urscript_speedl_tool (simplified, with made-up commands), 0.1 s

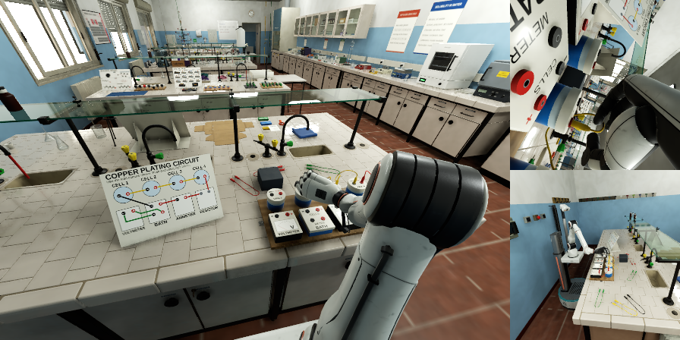R 257 555 677, 15 29 95, -98 -7 17, 6, tips 25 47 154, 25 87 156, 9 62 105, -14 57 94, -30 56 85. Base. Camera 1599, 0 59 81, 100 0 0

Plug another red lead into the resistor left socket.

speedl(in_tool([0.001, -0.007, -0.152, 0.00, 0.00, 0.00]), a=5)
rq_move(243)
set_thumb([0.000, 0.000, 0.000])
set_index([0.000, 0.000, 0.000])
set_middle([0.000, 0.000, 0.000])
set_ring([0.000, 0.000, 0.000])
set_little([0.000, 0.000, 0.000])
set_base([0.000, 0.000, 0.00])
